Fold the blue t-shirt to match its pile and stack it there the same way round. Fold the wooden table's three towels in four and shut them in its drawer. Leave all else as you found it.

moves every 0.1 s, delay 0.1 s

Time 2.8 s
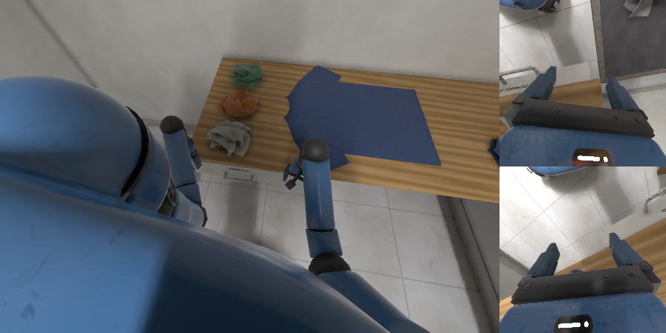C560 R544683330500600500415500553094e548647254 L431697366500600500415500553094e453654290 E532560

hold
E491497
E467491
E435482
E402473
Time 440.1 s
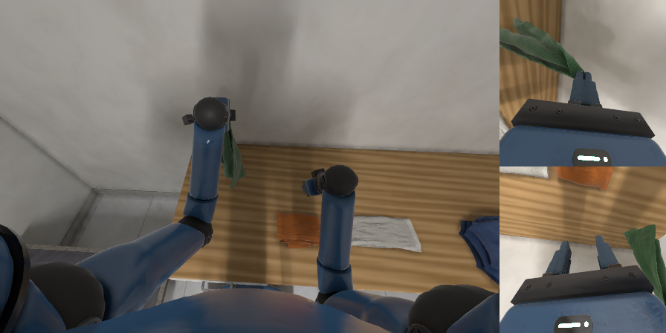C554 R553659338503590544403514478048e552658251 L477621388504566575503425566002e459643295 E503554

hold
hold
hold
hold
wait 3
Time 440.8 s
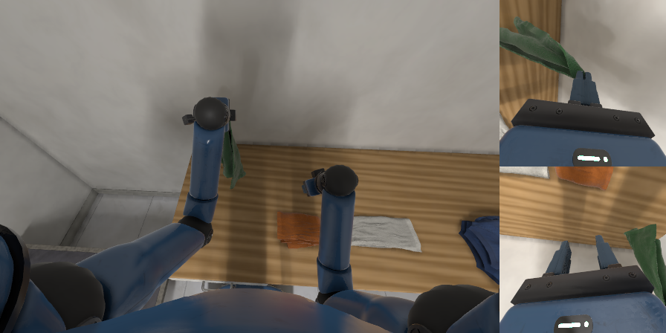C554 R553659338503590544403514478048e552658251 L477621388504566575503425566002e459643295 E503554

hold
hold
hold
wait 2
R492504500502503502500
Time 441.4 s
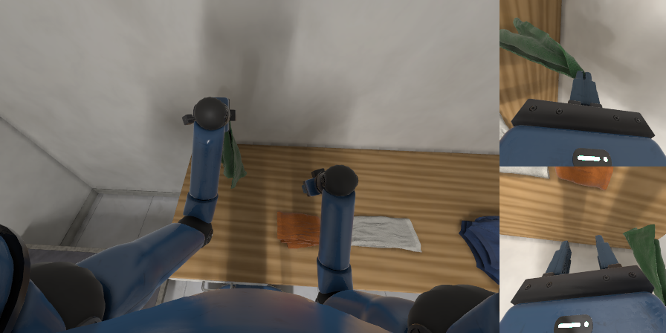C554 R553659338503590544403514478048e552658251 L477621388504566575503425566002e459643295 E503554

R483509501504505504503
R474514502505507505500
R467517503507509507504
R461520503509509508500
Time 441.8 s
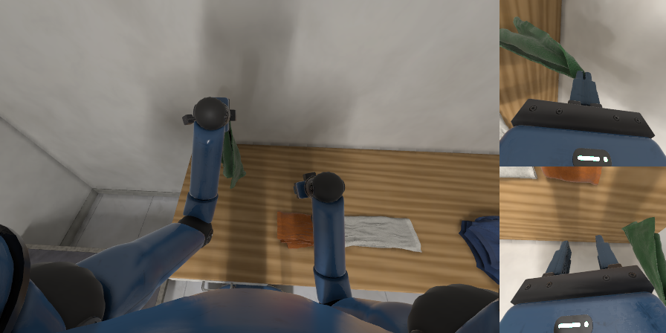C554 R544664339502587549401509488051e551658246 L477621388504566575503425566002e459643295 E503554

R460522504509508508500
R460523504510507508500
R459523504511506507504
R459523504511504506500
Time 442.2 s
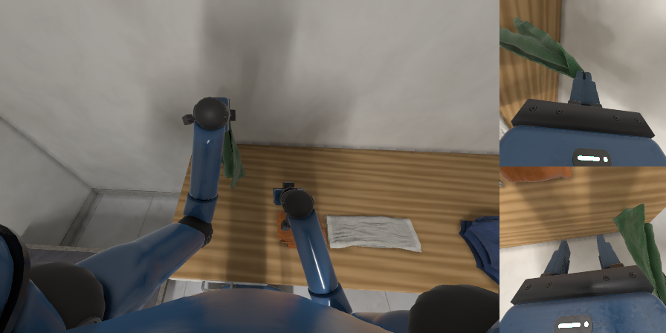C554 R527674341499579561400498501056e553658237 L477621388504566575503425566002e459643295 E503554

R460523504511502506500
R460523505511500505500
R460523506511499503500
R460523508512498501500
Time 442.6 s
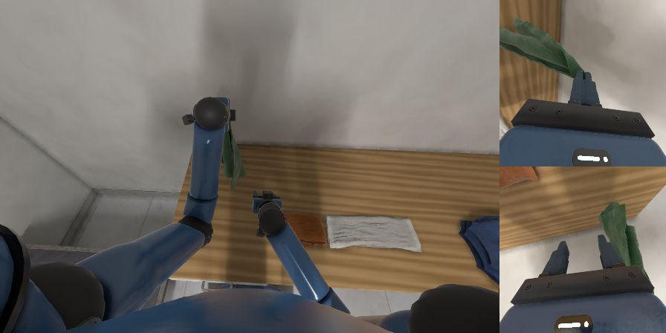C554 R509684344496568573400491503056e556658235 L477621388504566575503425566002e459643295 E503554

R461524511513497500500
R462524513513496499500
R463523515513496498500
R465521516513496497500
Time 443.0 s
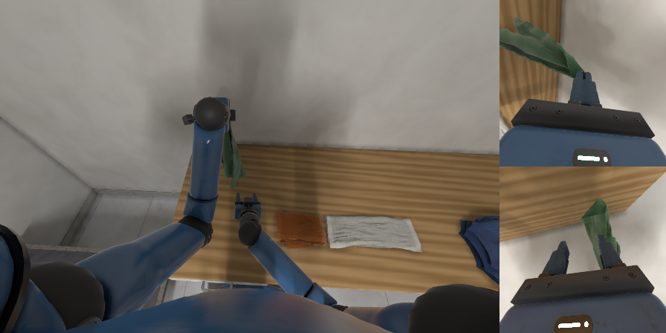C554 R492695349493553585400492497056e552658240 L477621388504566575503425566002e459643295 E503554

R468520515513496496500
R474516512510496496500
R482511508507497497500
R491506504504498498500
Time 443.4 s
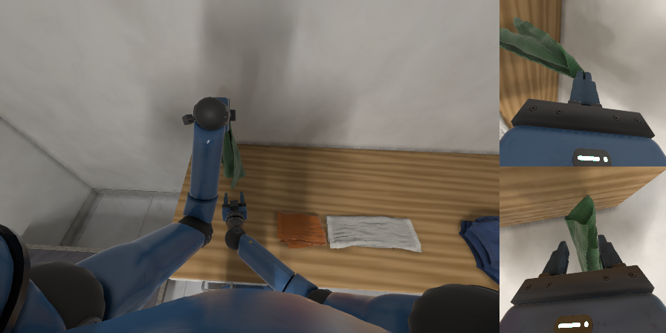C554 R479703354491538592400499490056e543657249 L477621388504566575503425566002e460643295 E503554

R497502501
hold
hold
hold
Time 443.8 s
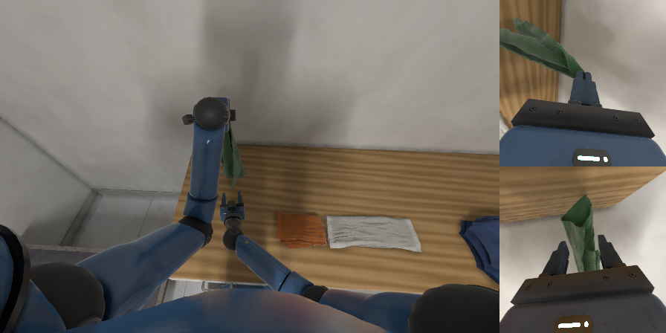C554 R478704355490536593401500489056e541657251 L477621388504566575503425566002e459643295 E503554

hold
R500501504
R500503508500500500497
R500505514
R500507518
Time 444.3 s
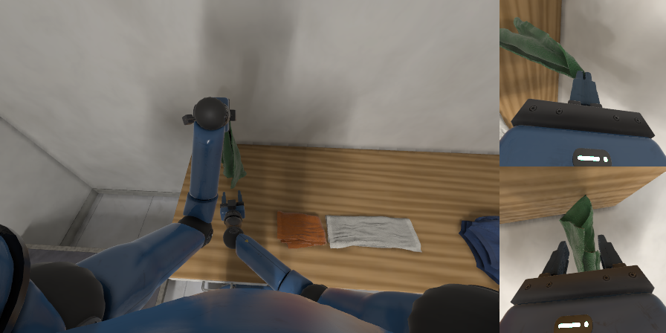C554 R478705357490536593401500489056e540657252 L477621388504566575503425566002e459643295 E503554

R499508519500500500497
R498508520500500500489
R498507520
R499507518500500500496
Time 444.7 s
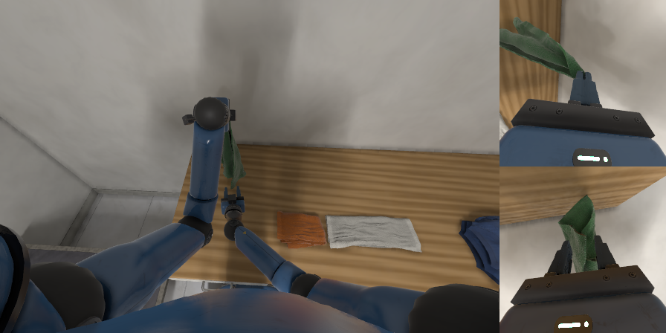C554 R477708365490536593401500489042e535655259 L477621388504566575503425566002e459643295 E503554

R500506514
R500504510
R500501505
hold
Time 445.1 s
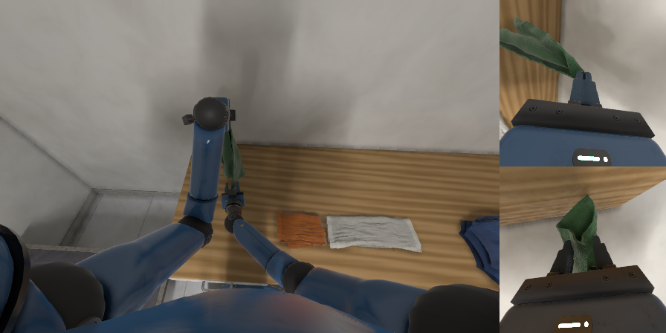C554 R477711372490536593401500489038e530652265 L477621388504566575503425566002e459643295 E503554

hold
R500499499500500500462
hold
R500500500
hold
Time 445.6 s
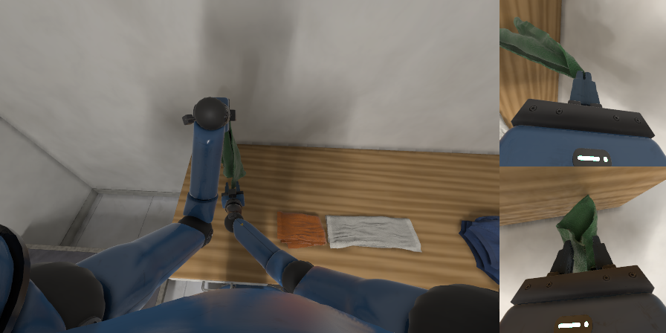C554 R477711372490536593401500489031e530652265 L477621388504566575503425566002e459643295 E503554

hold
hold
hold
hold
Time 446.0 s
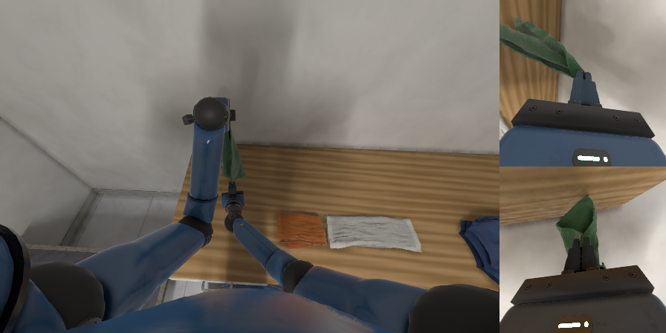C554 R477711372490536593401500489007e530652265 L477621388504566575503425566002e459643295 E503554

hold
hold
hold
hold
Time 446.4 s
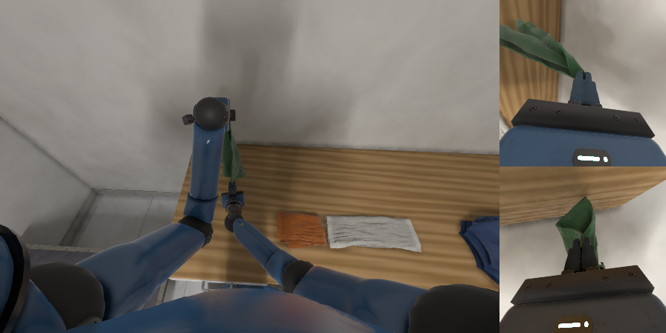C554 R477711372490536593401500489007e530652265 L477621388504566575503425566002e459643295 E503554

hold
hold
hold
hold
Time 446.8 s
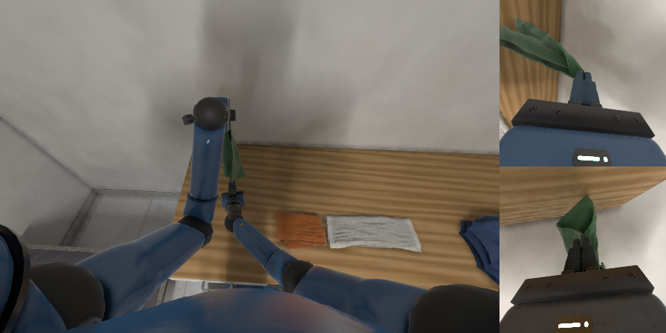C554 R477711372490536593401500489007e530652265 L477621388504566575503425566002e459643295 E503554

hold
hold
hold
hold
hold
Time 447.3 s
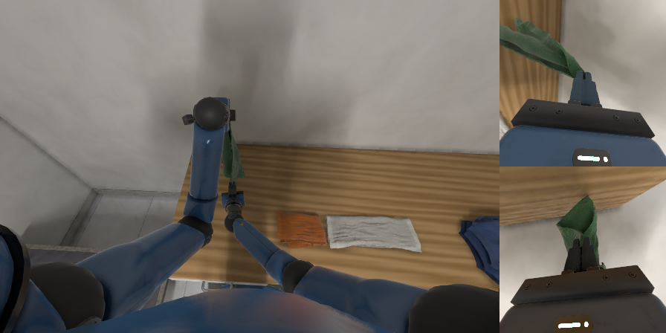C554 R477711372490536593401500489007e530652265 L477621388504566575503425566002e459643295 E503554

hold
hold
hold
R502498500498499500500 L500499499
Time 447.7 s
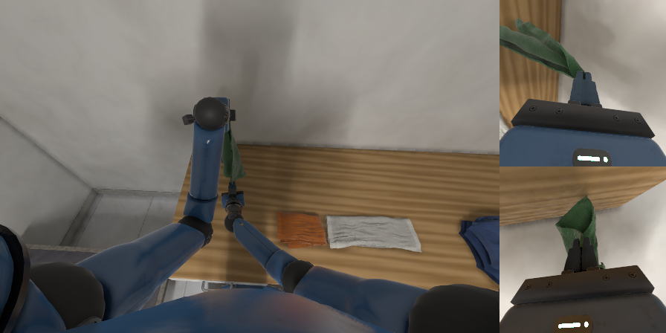C554 R477711372490536593401500489007e530652265 L477621388504566575503425566002e459643295 E503554

R504496499495498499500 L498498498499500500500
R507493498493498498500 L497498497
R509491498492497498500 L496497496499501500500
R511490498491496497500 L495497495498501500500
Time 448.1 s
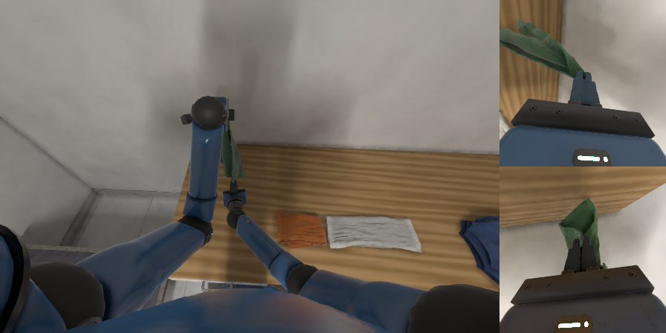C554 R479709372488544589401501486007e533654263 L476620387504567574503426567002e459643295 E503554

R511488498491495496500 L493497496498501499500
R511488498492494495500 L492498496498501499500
R511488498493494495500 L492499495
R511489498493494495500 L491499495499500500500
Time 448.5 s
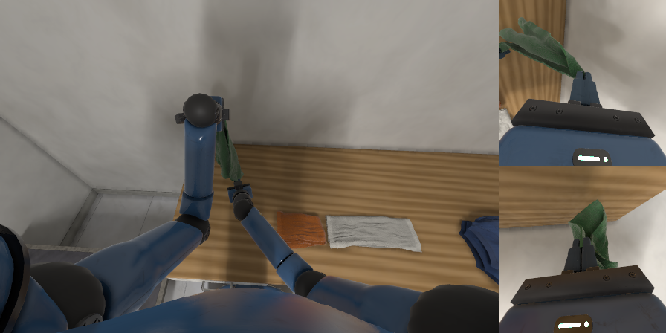C554 R484704371484556582402504478007e538655260 L473619385506569572503428569002e457643296 E503554

R512488498494494494500 L490500495498500499500
R513487496495494493500 L489500494
R513487495495493492500 L488500494499501499500
R513487495495492492500 L486500494
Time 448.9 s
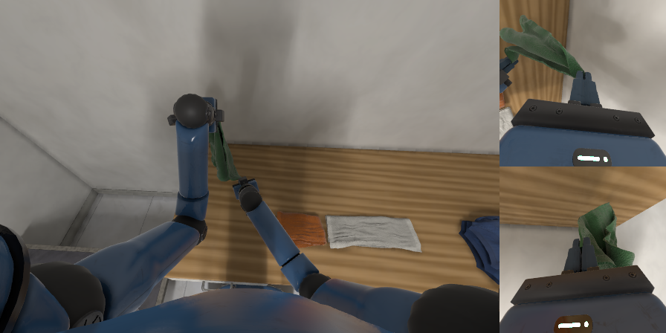C554 R490698370483564575406511469007e541656258 L469619383507570571503429570002e455643296 E503554

R513486495496492493500 L485501494499501499500
R514486494496492493500 L485501494
R514486494497492492500 L485501493499500499500
R513487494498492492500 L485501493499500499500
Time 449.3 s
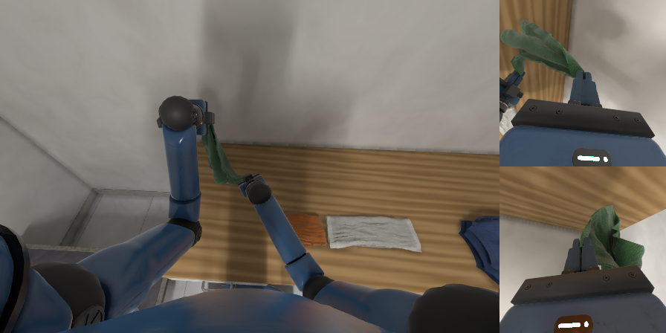C554 R496692367481571568412519456007e544656257 L462620380509571570502430571002e451644295 E503554

R512487494498492493500 L486501493499501499500
R512486494498492493500 L487502493499501499500
R511486495498491493500 L487502493499500499500
R511486495499491493500 L487503493499500499500
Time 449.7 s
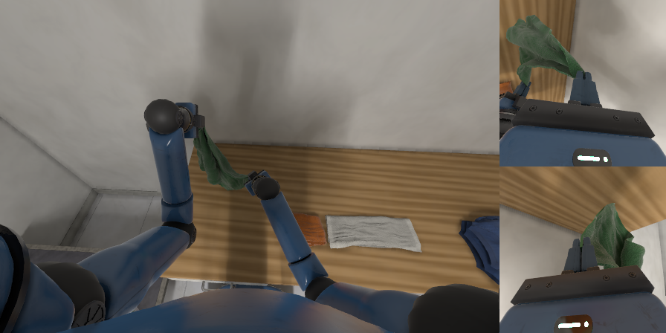C554 R501686365481575563421526445007e545657256 L456621377511572569501431572002e447645294 E503554

R511486495499492493500 L487504493499501499500
R510487494499492493500 L488506493498501500500
R509487495499492493500 L488507493
R510487495499492493500 L488508492499500499500
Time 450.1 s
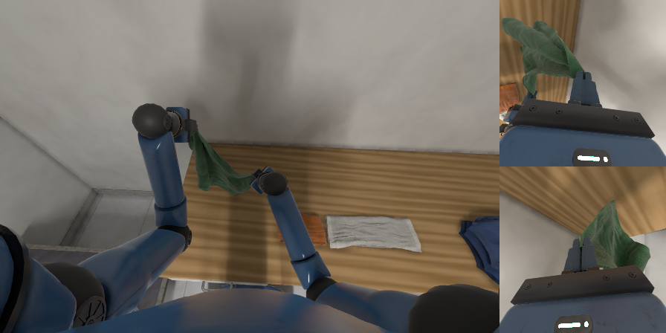C554 R506681362481578559432533435007e546657256 L450623374512573567501432574002e444647291 E503554

R510486494500491493500 L488509492499500499500
R508486494500491493500 L488510492498501499500
R508486494500491493500 L489510491498501499500
R507486494500491493500 L489511490498500499500
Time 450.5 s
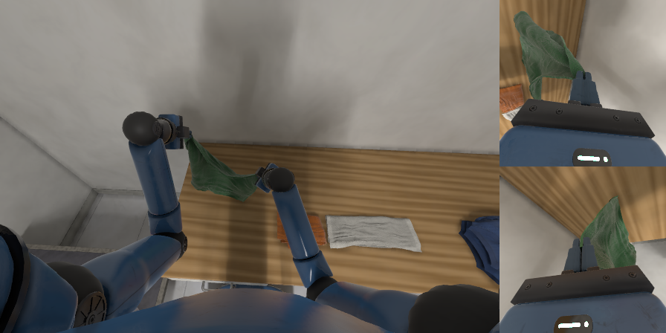C554 R510674360482580557445539426007e546657256 L445627371514574566501434575002e441649287 E503554

R506485494500492493500 L489512490498500499500
R506484493501492493500 L489514490497501499500
R506484493501491493500 L489516489497501499500
R505484492500491493500 L490518488496501499500
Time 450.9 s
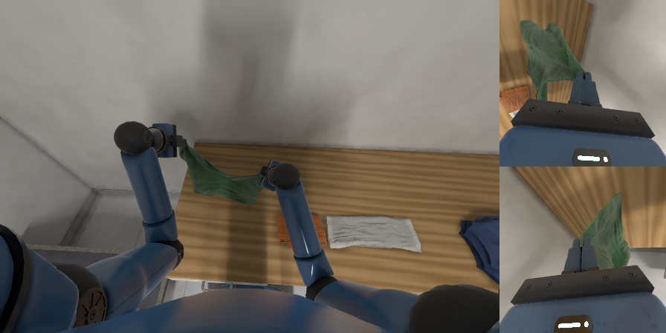C554 R513668357483582555460545420007e546656257 L440633367515576563500436577002e439651282 E503554

R505483492500492493500 L490520487496501499500
R504482492501492493500 L490523486495501499500
R504482492501491493500 L490524486494501499500
R503483493501492493500 L491524486494501499500
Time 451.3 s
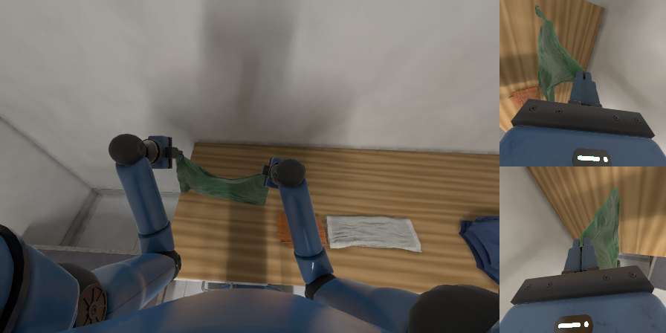C554 R514660353485583554475549417007e546656259 L436643361518580557500442581002e438654275 E503554

R502484494501493494500 L492522487495501499500
R502487494501494495500 L493518490496500499500
R501491495500495497500 L495514492497500499500
R501495498 L497507495
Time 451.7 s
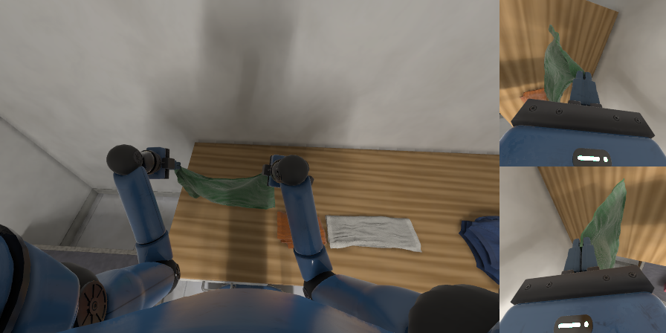C554 R516654351486584553488552415007e545656261 L432652356520583552500447585002e438655268 E503554

R501498500500499499500
hold
hold
hold
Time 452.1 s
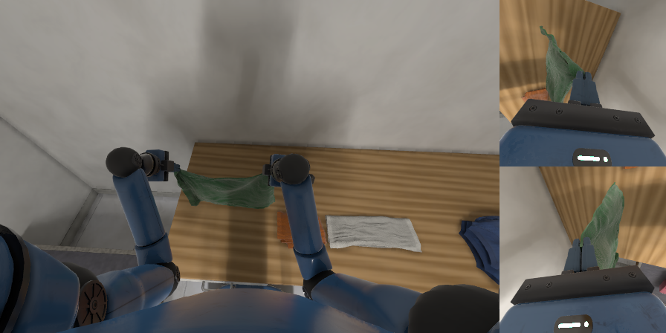C554 R516653350486584553490552415007e544655262 L432653355520584551500448585002e438656267 E503554

hold
hold
hold
hold
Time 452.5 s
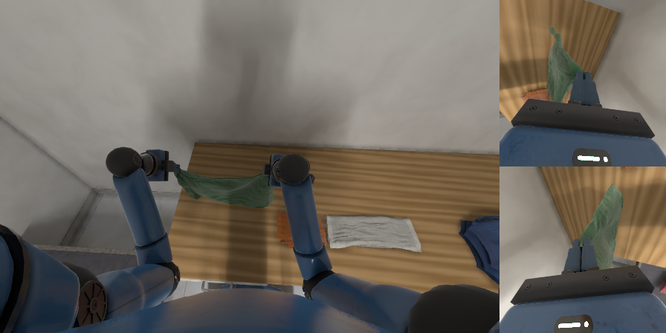C554 R516653350486584553490552415007e544655262 L432653355520584551500448585002e438656267 E503554

hold
L500500500
hold
hold
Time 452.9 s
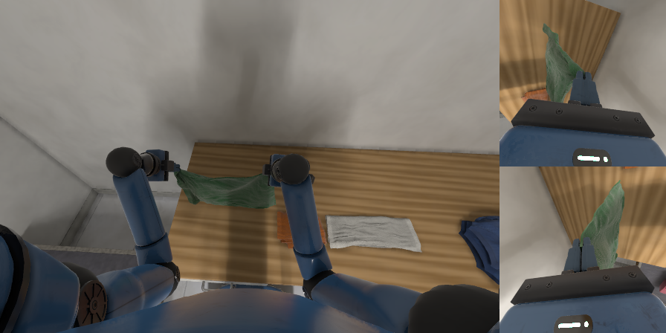C554 R516653350486584553490552415007e544655262 L432653355520584551500448585002e438656267 E503554

hold
hold
hold
hold
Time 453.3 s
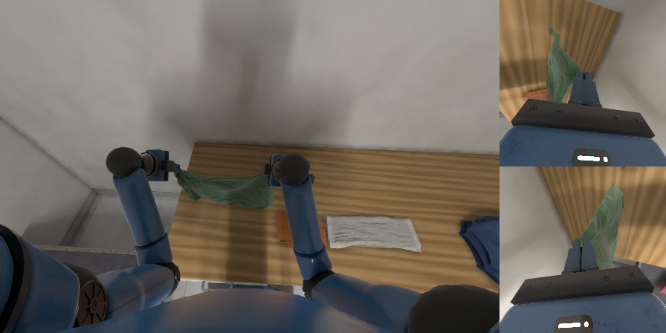C554 R516653350486584553490552415007e544655262 L432653355520584551500448585002e438656267 E503554

hold
hold
hold
hold
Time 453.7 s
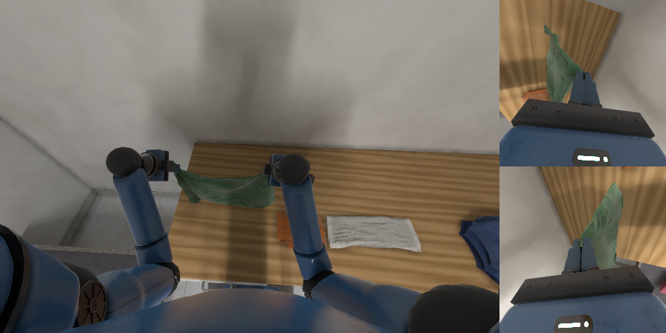C554 R516653350486584553490552415007e544655262 L432653355520584551500448585002e438656267 E503554

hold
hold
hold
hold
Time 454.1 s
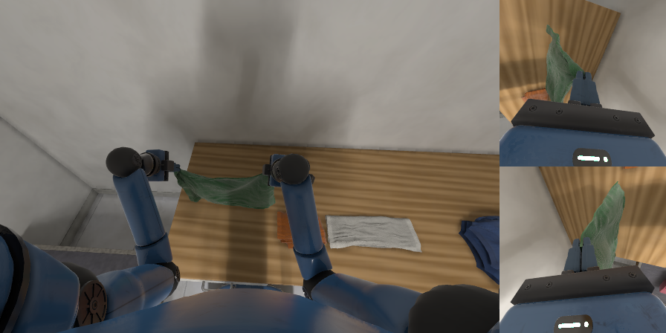C554 R516653350486584553490552415007e544655262 L432653355520584551500448585002e438656267 E503554

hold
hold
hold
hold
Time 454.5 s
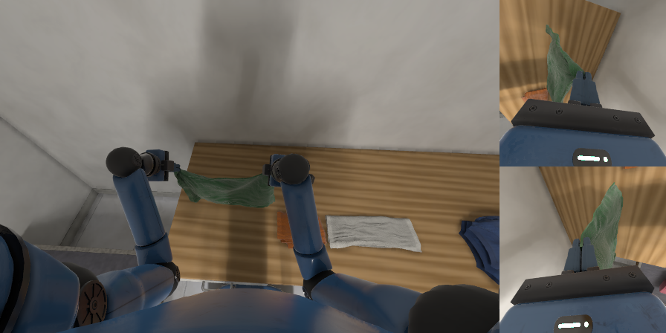C554 R516653350486584553490552415007e544655262 L432653355520584551500448585002e438656267 E503554

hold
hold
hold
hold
